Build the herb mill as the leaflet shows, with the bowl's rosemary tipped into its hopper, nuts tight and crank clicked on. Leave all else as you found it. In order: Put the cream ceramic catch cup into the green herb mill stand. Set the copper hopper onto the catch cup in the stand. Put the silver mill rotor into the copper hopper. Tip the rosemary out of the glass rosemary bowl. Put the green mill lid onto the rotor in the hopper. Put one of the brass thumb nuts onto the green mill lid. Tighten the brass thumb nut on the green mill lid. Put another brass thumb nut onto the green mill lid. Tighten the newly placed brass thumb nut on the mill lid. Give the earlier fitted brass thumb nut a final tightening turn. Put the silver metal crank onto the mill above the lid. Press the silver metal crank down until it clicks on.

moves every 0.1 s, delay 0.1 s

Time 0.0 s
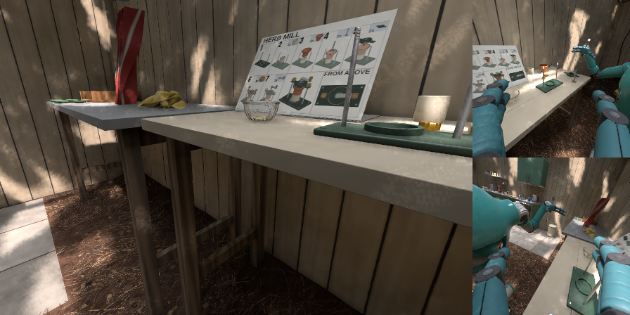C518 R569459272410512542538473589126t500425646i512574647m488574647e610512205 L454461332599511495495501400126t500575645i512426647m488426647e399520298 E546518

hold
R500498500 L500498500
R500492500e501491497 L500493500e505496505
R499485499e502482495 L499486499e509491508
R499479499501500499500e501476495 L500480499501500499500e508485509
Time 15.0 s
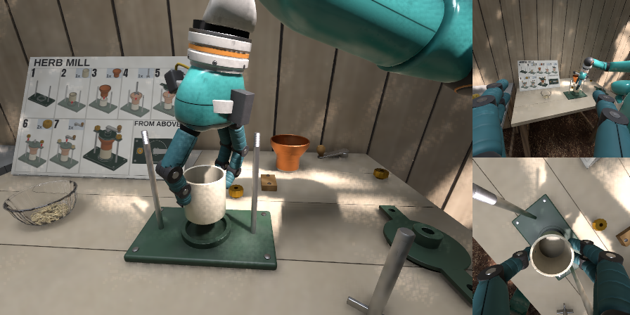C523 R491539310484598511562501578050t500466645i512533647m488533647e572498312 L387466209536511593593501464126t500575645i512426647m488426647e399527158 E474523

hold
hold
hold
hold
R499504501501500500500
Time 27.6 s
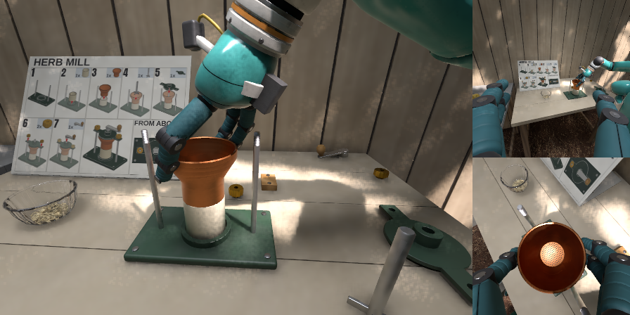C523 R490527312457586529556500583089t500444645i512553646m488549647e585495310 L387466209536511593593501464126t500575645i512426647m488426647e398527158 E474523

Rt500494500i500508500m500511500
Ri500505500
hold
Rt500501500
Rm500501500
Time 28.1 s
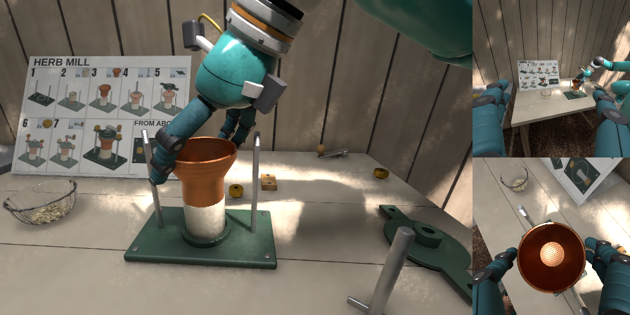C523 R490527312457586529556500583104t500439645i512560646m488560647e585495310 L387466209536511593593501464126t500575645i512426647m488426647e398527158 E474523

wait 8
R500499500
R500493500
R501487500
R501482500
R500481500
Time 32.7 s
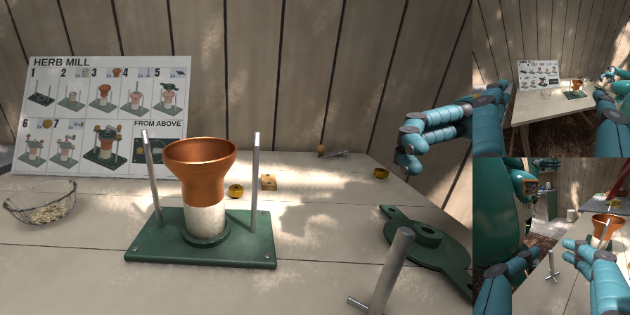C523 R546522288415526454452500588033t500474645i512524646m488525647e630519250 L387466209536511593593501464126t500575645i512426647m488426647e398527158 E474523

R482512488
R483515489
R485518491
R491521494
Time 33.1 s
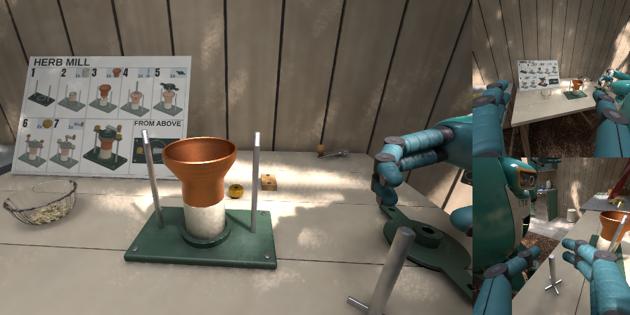C523 R539528283415526454452500588033t500474645i512524646m488525647e628523248 L387466209536511593593501464126t500575645i512426647m488426647e398527158 E474523

R497523498
R499520500
R500514500
R500507500
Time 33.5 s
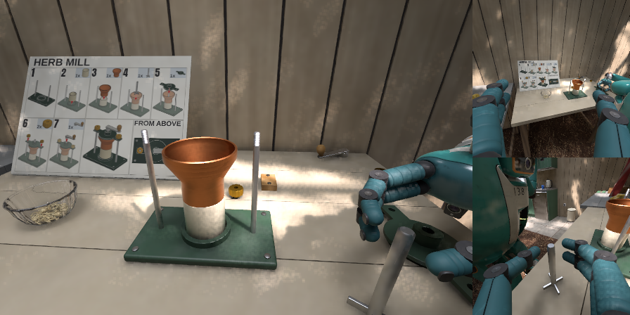C523 R538537283415526454452500588033t500474645i512524646m488525647e626526246 L387466209536511593593501464126t500575645i512426647m488426647e398527158 E474523

hold
hold
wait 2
R501498500
R502497501
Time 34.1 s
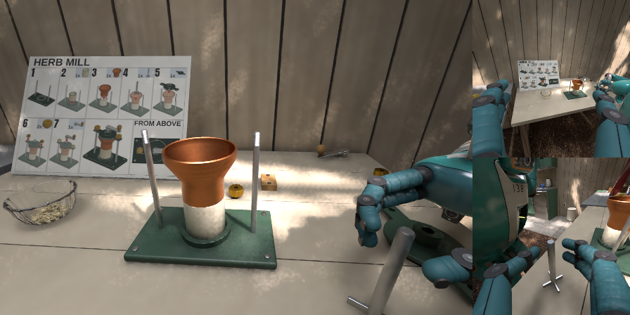C523 R538537283415526454452500588033t500474645i512524646m488525647e626526246 L387466209536511593593501464126t500575645i512426647m488426647e398527158 E474523

R502498501
hold
hold
R501500500
R502500500
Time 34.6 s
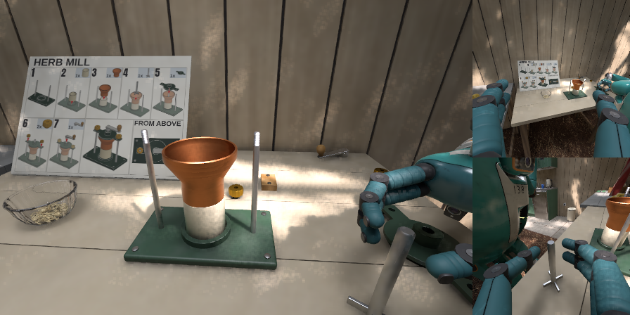C523 R539536283415526454452500588033t500474645i512524646m488525647e626526246 L387466209536511593593501464126t500575645i512426647m488426647e398527158 E474523

hold
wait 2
Rt500505500i500496500m500495500
hold
Ri500495500m500495500
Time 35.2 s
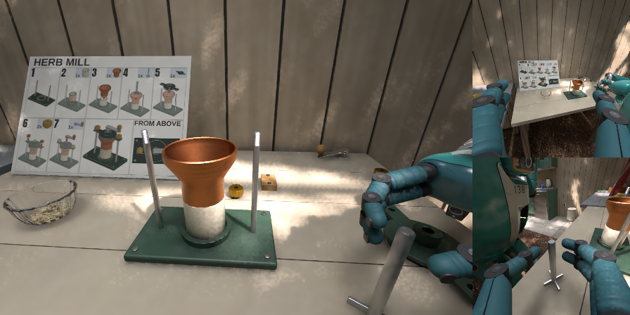C523 R539536283415526454452500588028t500477645i512522646m488522647e626526246 L387466209536511593593501464126t500575645i512426647m488426647e398527158 E474523

Rt500505500i500495500m500495500
Rt500504500i500496500m500495500
Rt500504500i500495500m500495500
Rt500504500i500495500m500495500
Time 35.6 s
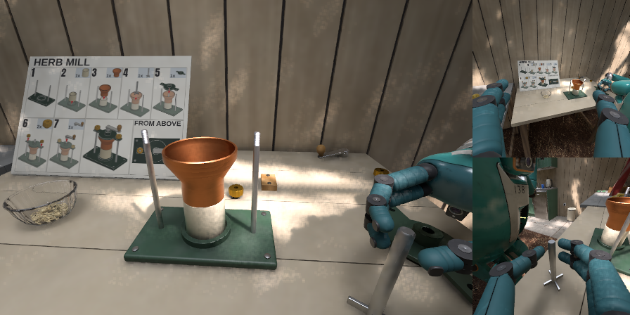C523 R539536283415526454452500588018t500482645i512517646m488517647e626526246 L387466209536511593593501464126t500575645i512426647m488426647e398527158 E474523

Rt500504500m500495500
Rt500504500i500495500m500495500
Rt500504500i500495500m500495500
Rt500504500i500495500m500495500
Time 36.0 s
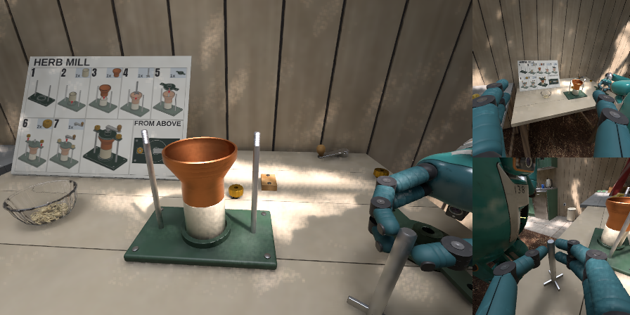C523 R539536283415526454452500588009t500486645i512513647m488512647e626526246 L387466209536511593593501464126t500575645i512426647m488426647e398527158 E474523

Rt500501500i500499500m500499500
Rt500506497i500496498m500495498
Rt500512494i500491496m500491496
Rt500516492i500488494m500488494
hold
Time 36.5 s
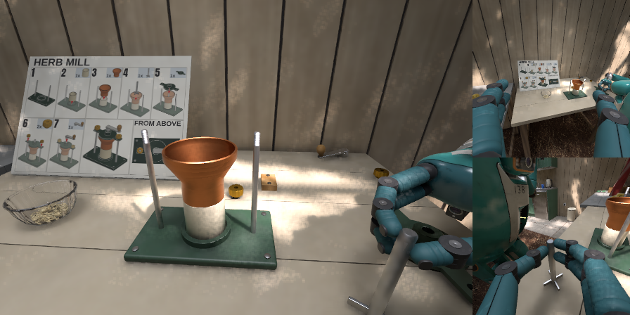C523 R539536283415526454452500588006t500488645i512512647m488510647e626526246 L387466209536511593593501464126t500575645i512426647m488426647e398527158 E474523

Ri500487495m500488495
Ri500488495m500490496
hold
hold
R500488500
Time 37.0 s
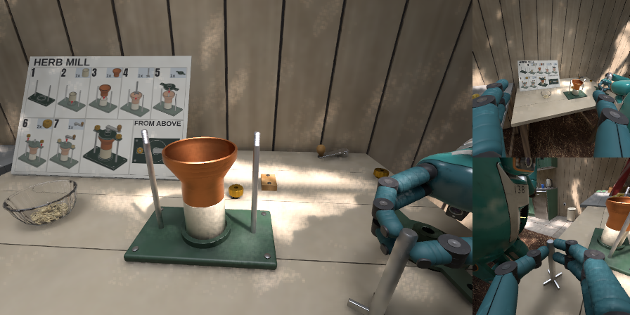C523 R539536283415526454452500588005t500488645i512511646m488509646e626526246 L387466209536511593593501464126t500575645i512426647m488426647e398527158 E474523

R499476500
R496463499
R492453499
R485448499499501500500
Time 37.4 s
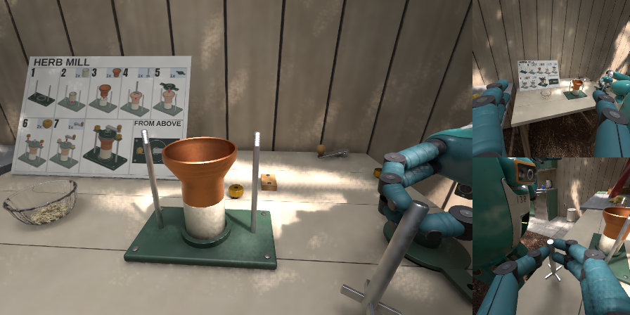C523 R538524283415526454452500588003t500489644i512511646m488508645e628521250 L387466209536511593593501464126t500575645i512426647m488426647e398527158 E474523

R476450500
R467454502500503500500t500513494i500487494
R460460506500505500500
R456467511499508501500
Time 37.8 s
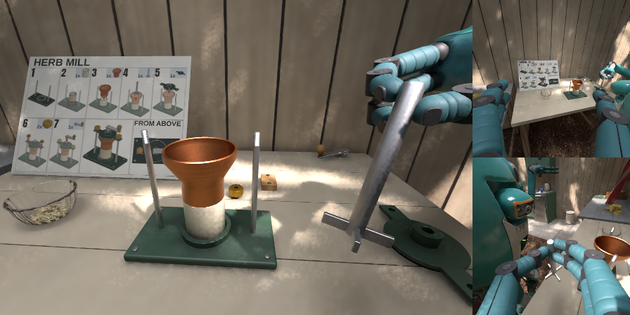C523 R526503284414527457455500589003t500489644i512511646m488508645e627515265 L387466209536511593593501464126t500575645i512426647m488426647e398527158 E474523

R453473517500511501500
R453480525500514501500
R455486532500518501500
R461494537500521500500
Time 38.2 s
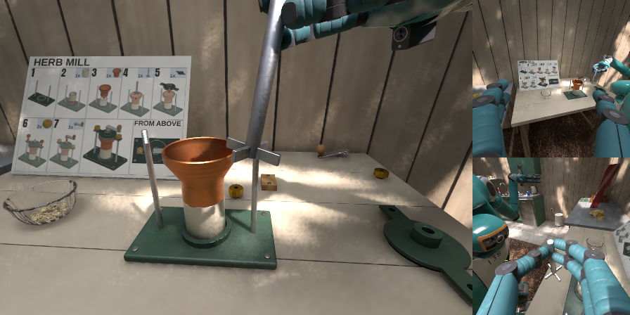C523 R505492293408527472471500596003t500489644i512511646m488508645e620508282 L387466209536511593593501464126t500575645i512426647m488426647e398527158 E474523

R467500539500522500500
R477506535500521501500
R486511527500517501500
R494515514500510500500
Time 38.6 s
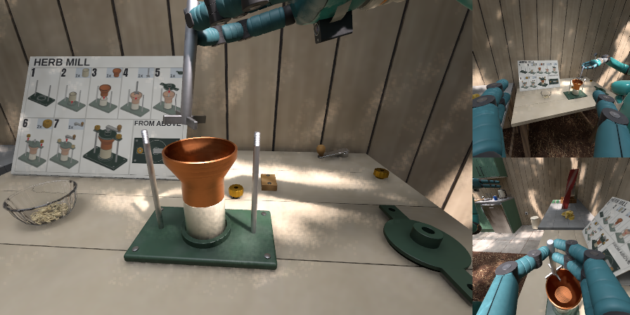C523 R493493308404526500500501600003t500489644i512511646m488508645e617501289 L387466209536511593593501464126t500575645i512426647m488426647e399527158 E474523

R498516505501505500500
R500511501
R500504501500501500500
hold
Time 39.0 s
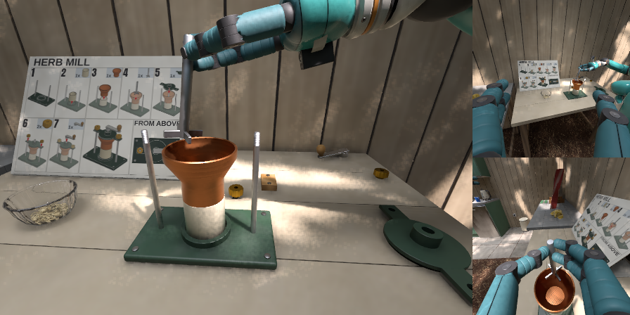C523 R492498311404526507507500600003t500489644i512511646m488508645e617502288 L387466209536511593593501464126t500575645i512426647m488426647e398527158 E474523

R500500500
hold
hold
hold
R502500500499500496500i500486493m500492497
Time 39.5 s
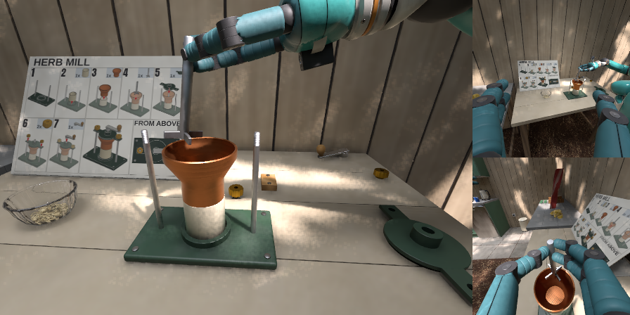C523 R492498311404526507508500600003t500489644i512511646m488508645e617502288 L387466209536511593593501464126t500575645i512426647m488426647e398527158 E474523

R503501500498500491500
R503501500498500490500
R503501500498500490500
R502502500
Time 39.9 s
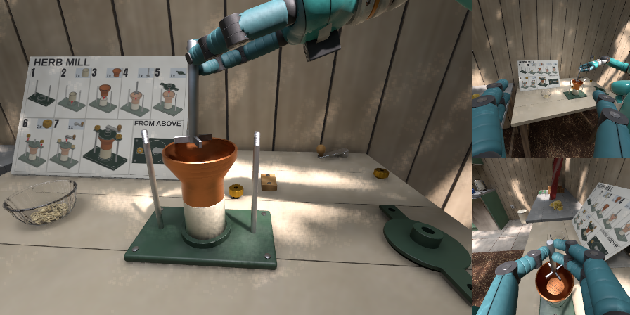C523 R493499311408540506508502600003t500489644i512511646m488508646e617495292 L387466209536511593593501464126t500575645i512426647m488426647e398527158 E474523

R500503499
R500505499
R500506500
R500507500
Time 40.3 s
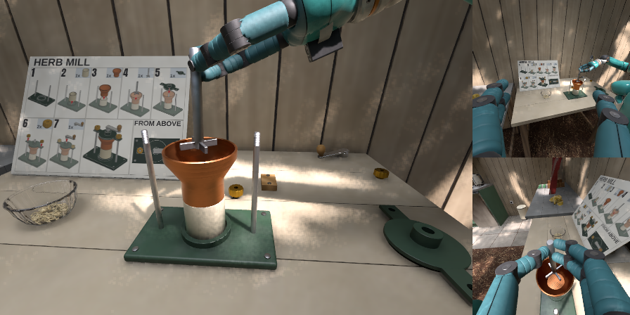C523 R493501311409541506508502600003t500489644i512511646m488508646e617496291 L387466209536511593593501464126t500575645i512426647m488426647e398527158 E474523

R500509500
R500511500
R500513500
R500513500
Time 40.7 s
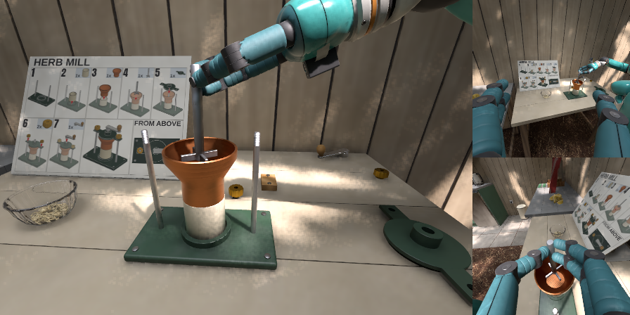C523 R493506311409541506508502600003t500489644i512511646m488508646e617498290 L387466209536511593593501464126t500575645i512426647m488426647e398527158 E474523

R500511500
R500506500
R500502500
hold
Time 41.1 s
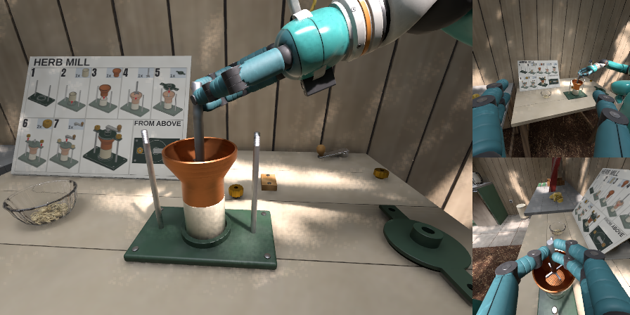C523 R493509311409541506508502600003t500489644i512511646m488508646e617500289 L387466209536511593593501464126t500575645i512426647m488426647e398527158 E474523

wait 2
R500502501499500498500
R499505502498500496500
R499506502
R500507501
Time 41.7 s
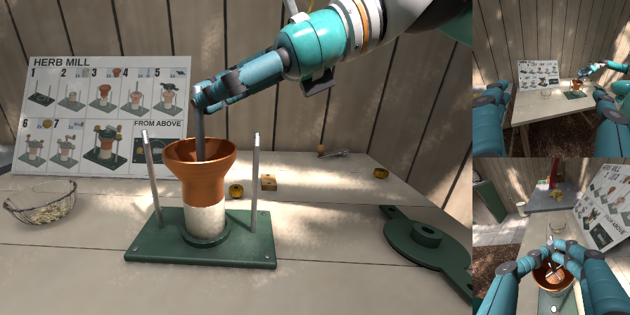C523 R493510311410544505508504600003t500489644i512511646m488508646e616500290 L387466209536511593593501464126t500575645i512426647m488426647e398527158 E474523

hold
hold
hold
R499502500
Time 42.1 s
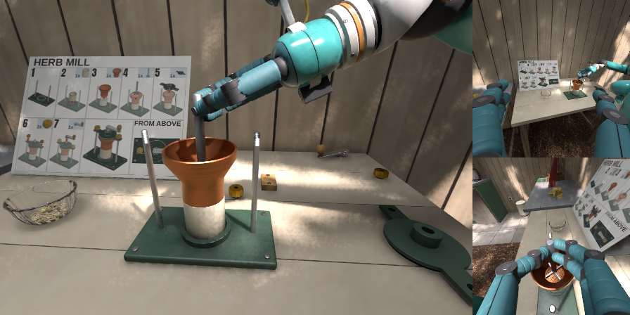C523 R493512312410544505508504600003t500489644i512511646m488508646e616500290 L387466209536511593593501464126t500575645i512426647m488426647e398527158 E474523

R499505500
R500506500
R500507500
R500508500
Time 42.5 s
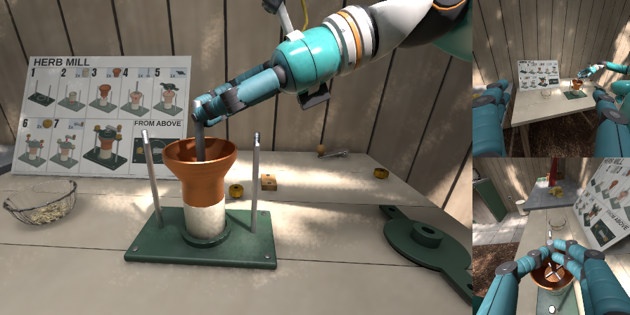C523 R493514311410544505508504600003t500489644i512511646m488508646e616502289 L387466209536511593593501464126t500575645i512426647m488426647e398527158 E474523

R500508500
R500506500
R500505500
hold
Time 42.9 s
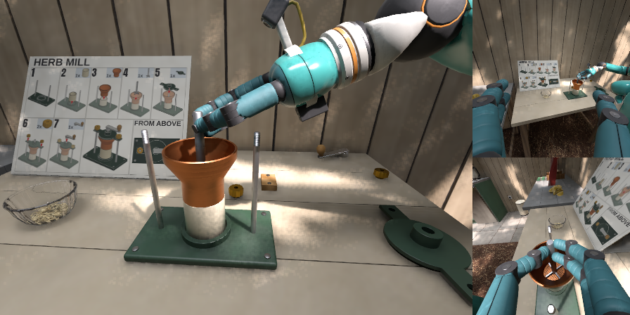C523 R493517311410544505508504600003t500489644i512511646m488508646e616503289 L387466209536511593593501464126t500575645i512426647m488426647e398527158 E474523

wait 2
R500503500t500506498i500492497m500496499
Rt500501500i500499500m500500501
Rt500499500i500502500m500502500
Rt500497500i500503500m500503500
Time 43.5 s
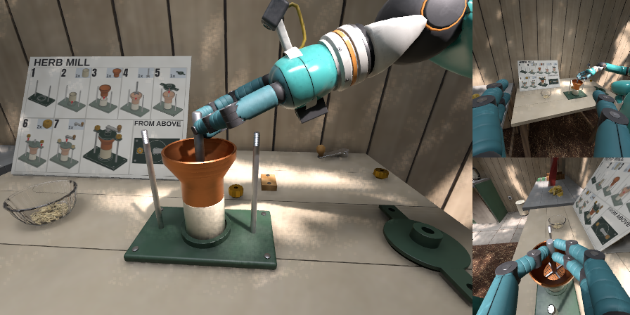C523 R493518311410544505508504600003t500489644i512511646m488508646e616503288 L387466209536511593593501464126t500575645i512426647m488426647e398527158 E474523

Rt500495500i500504500m500505500
Rt500491500i500508500m500511500
Rt500490500i500509500m500512500
hold
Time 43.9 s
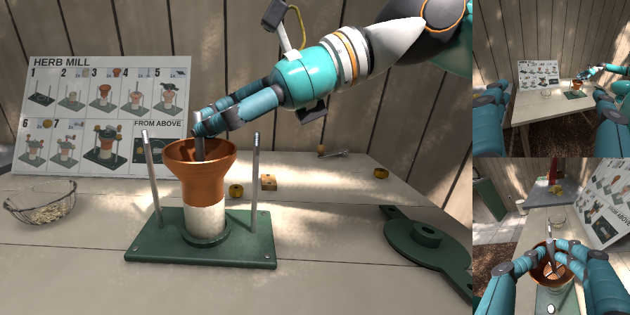C523 R493518311410544505508504600019t500481644i512518646m488517646e616504288 L387466209536511593593501464126t500575645i512426647m488426647e398527158 E474523

Rt500495501
Rm500503501
hold
Ri500501500
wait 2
R506492500t500492500i500509500m500508500
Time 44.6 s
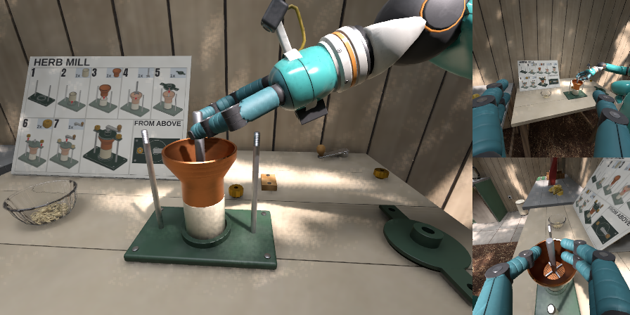C523 R493518311410544505508504600030t500476645i512523646m488523647e616503288 L387466209536511593593501464126t500575645i512426647m488426647e398527158 E474523

R512484500t500483500i500517500m500517500
R512482500500499499500t500476500i500524500m500524500
R506485500501498497500t500473500i500527500m500528499
R490488504502496495500t500474500i500527500m500527499
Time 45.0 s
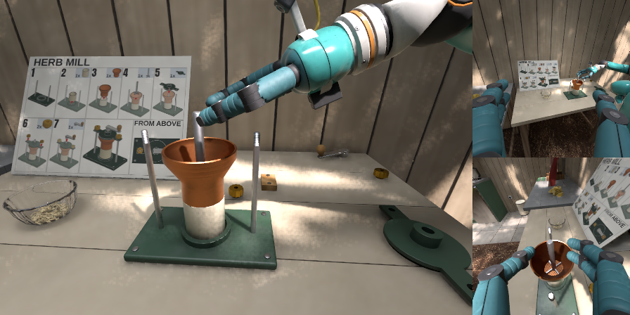C523 R497512311411545505507503600065t500458646i512540647m488540647e619497288 L387466209536511593593501464126t500575645i512426647m488426647e398527158 E474523

R474492508503494493500
R460497511504492491500
R450500513505490489500
R445503513505489488500i500501500m500501500
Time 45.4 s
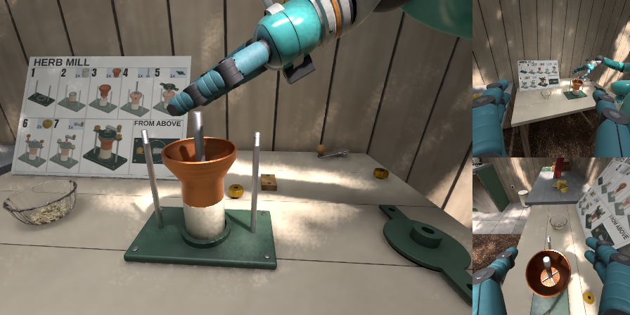C523 R484509315417555498497498600109t500437646i512563647m488562646e599497304 L387466209536511593593501464126t500575645i512426647m488426647e398527158 E474523

R444505512505488487500
R444508512504487488500
R445510512504486489500
R444514511503486489500
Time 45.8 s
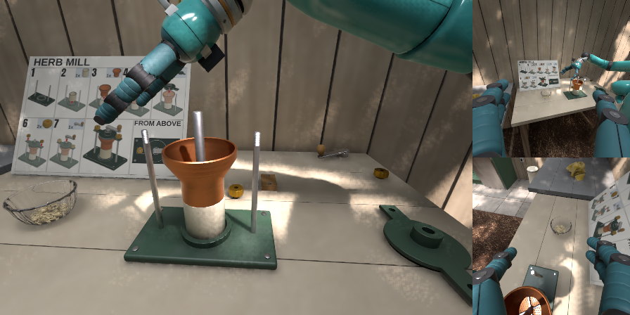C523 R460513321430570487477495597110t500436646i512563647m488563646e567494314 L387466209536511593593501464126t500575645i512426647m488426647e398527158 E474523

R446516510503487490500
R452521508502488492500
R457524506501489493500
R463529504501491494500
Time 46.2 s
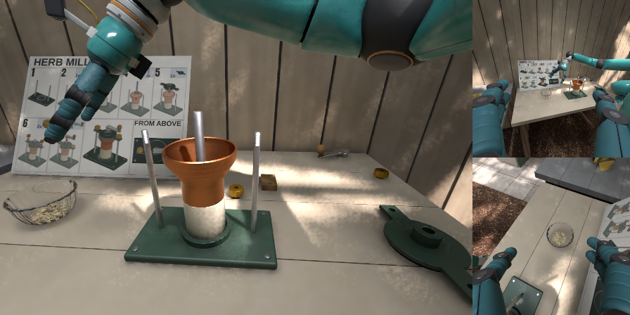C523 R438521324444579475457498590110t500436646i512563647m488563646e536488311 L387466209536511593593501464126t500575645i512426647m488426647e398527158 E474523

R470533501501492495500
R480532499501494497500
R489525499
R496515500501500500500
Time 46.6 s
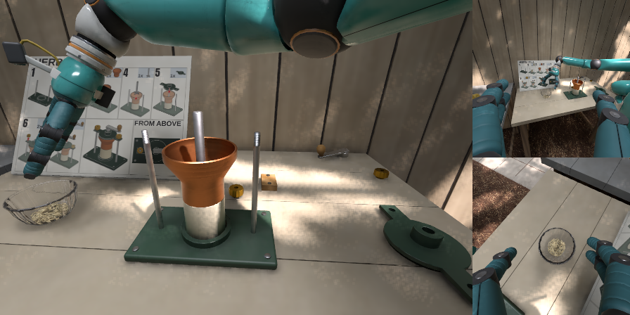C523 R427534324453583469446501584110t500436646i512563647m488563646e519488303 L387466209536511593593501464126t500575645i512426647m488426647e399527158 E474523

R499506500
hold
hold
hold
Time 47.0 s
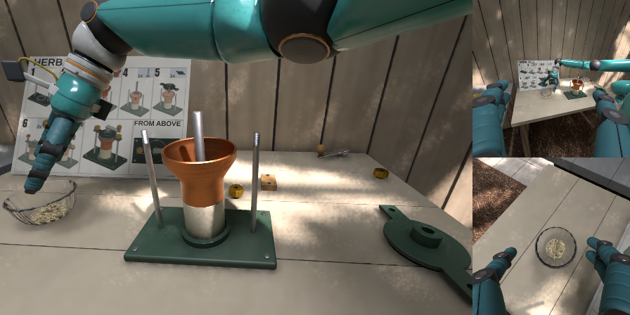C523 R426537323453583470446500584110t500436646i512563647m488563646e518488303 L387466209536511593593501464126t500575645i512426647m488426647e398527158 E474523

R499501501
R495506500
R490510498
R488515498500501499500
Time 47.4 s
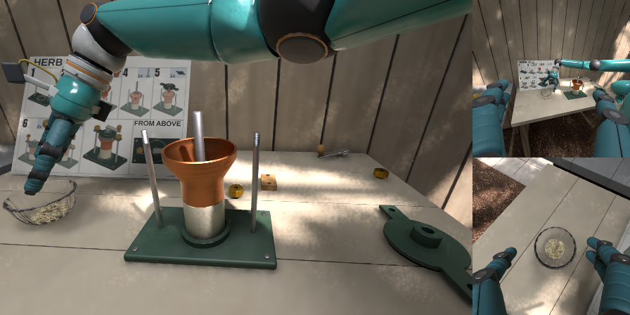C523 R425538323453583470446500584110t500436646i512563647m488563646e515488301 L387466209536511593593501464126t500575645i512426647m488426647e398527158 E474523

R488519499
R493522500
R498522500e479496480
R500517500e485497485
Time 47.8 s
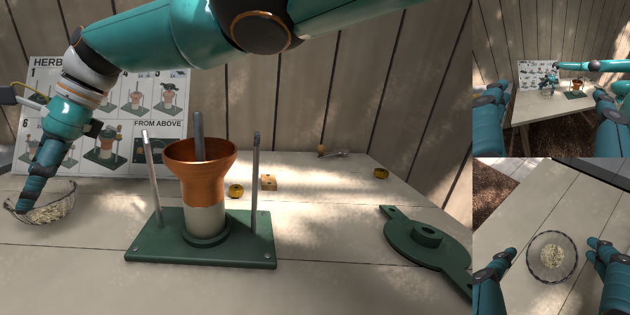C523 R422547323453583470447501585110t500436646i512563647m488563646e505487292 L387466209536511593593501464126t500575645i512426647m488426647e399527158 E474523

R501511499e493500492
R501507499
hold
hold
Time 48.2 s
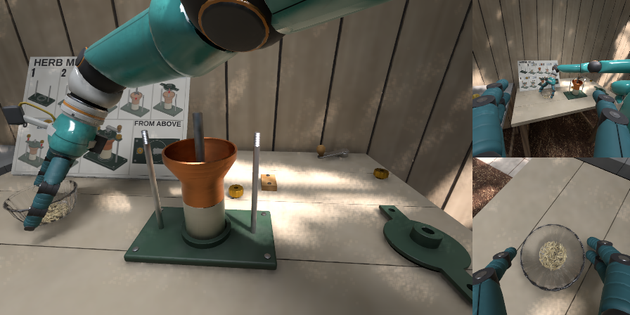C523 R422551322453583470447500585110t500436646i512563647m488563646e503487290 L387466209536511593593501464126t500575645i512426647m488426647e399527158 E474523

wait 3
Rt500505500i500496500m500495500
hold
Rt500505500i500496500m500495500
Ri500495500m500494500
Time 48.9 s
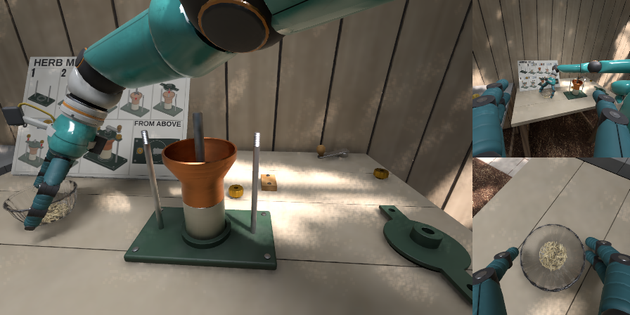C523 R422551322453583470447500585101t500441646i512559647m488558646e503487290 L387466209536511593593501464126t500575645i512426647m488426647e399527158 E474523

Rm500494500
Rt500501500i500495500m500494500
Rt500502500i500495500m500494500
Rt500503500i500495500m500494500
Rt500503500i500495500m500494500
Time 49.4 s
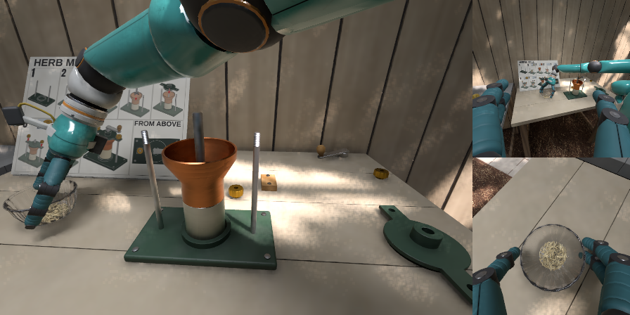C523 R422551322453583470447500585093t500443646i512554647m488551646e503487290 L387466209536511593593501464126t500575645i512426647m488426647e399527158 E474523

Rt500504500i500495500m500494500
Rt500504500i500495500m500499500
Rt500504500i500495500
Rt500504500i500495500
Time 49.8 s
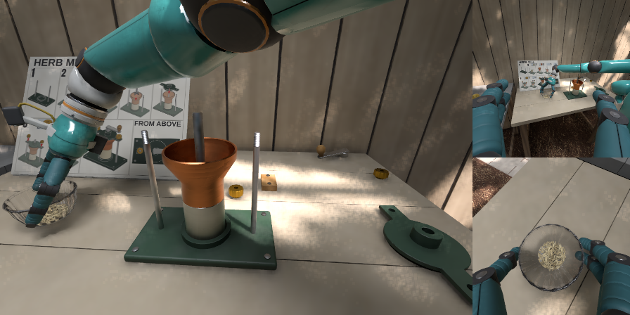C523 R422551322453583470447500585083t500447646i512548647m488547646e503487290 L387466209536511593593501464126t500575645i512426647m488426647e399527158 E474523

Rt500504500i500499500
Rt500501500m500499500e503502503
R501500500t500507500i500494500m500494500e509506507
Rt500513500i500488500m500488500e509506508
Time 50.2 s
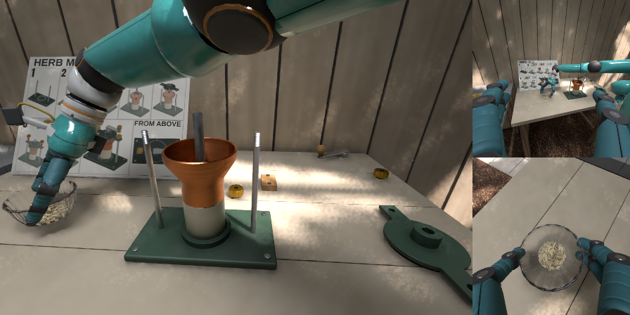C523 R422551322453583470447500585081t500449646i512548647m488547646e504488292 L387466209536511593593501464126t500575645i512426647m488426647e399527158 E474523

Rt500517499i500484499m500486499
hold
Rt500517499i500484499m500485499
hold
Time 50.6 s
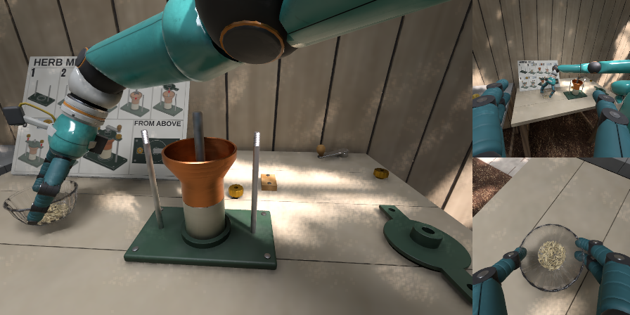C523 R422551322453583470447500585077t500452645i512546647m488545646e506489293 L387466209536511593593501464126t500575645i512426647m488426647e399527158 E474523

R500495500
R500485499
R505478502501499500500
R513475507502497499500
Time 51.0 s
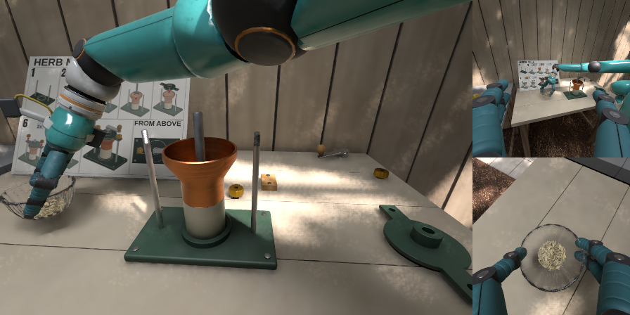C523 R423546323454584471447500585077t500452645i512546647m488545646e511489297 L387466209536511593593501464126t500575645i512426647m488426647e399527158 E474523

R523472512503496497500
R532469515504495496500
R540469516505494496500
R544469516505493496500
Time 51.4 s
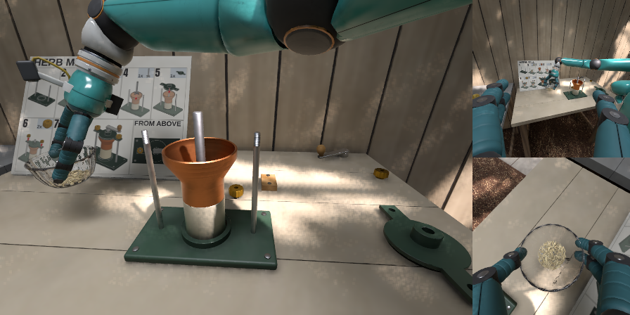C523 R436533329460588473441497580077t500452645i512546647m488545646e524485307 L387466209536511593593501464126t500575645i512426647m488426647e399527158 E474523

R546470514505493495500
R547471511505493495500
R548472508505493495500
R549473505505492494500
